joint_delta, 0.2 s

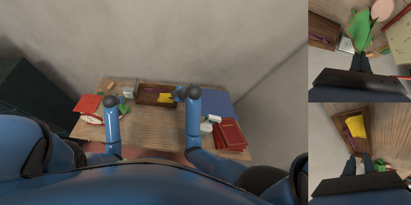R joints -11 14 124 16 -102 -72, 546 -61 250, 49 37 -79, -86 8 -50, 26. L joints 12 -1 125 -4 -87 5, 517 326 172, 58 19 -79, -31 95 0, 6. Torso joints 758. Base. Camera 101 8 812, 55 7 -83, 12 -99 0

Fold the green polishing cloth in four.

R500492496499511497500 L500496492500511500496 T526
